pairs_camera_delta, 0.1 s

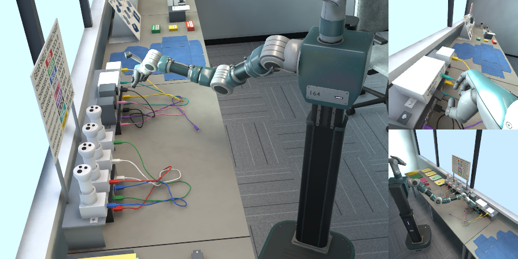R -282 -203 2107, -45 76 47, -8 -56 82, 12, tips 17 28 107, 18 66 108, 6 43 74, -10 41 66, -22 39 60. Base. Camera 1168, -5 -82 -57

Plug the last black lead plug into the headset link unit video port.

position x=-6 y=+13 z=+0 grip=-1 thumb thumb_x=+0 thumb_y=+0 thumb_z=+0 index index_x=+0 index_y=+0 index_z=+0 middle middle_x=+0 middle_y=+0 middle_z=-1 ring ring_x=+0 ring_y=+0 ring_z=+0 little little_x=+0 little_y=+0 little_z=-1
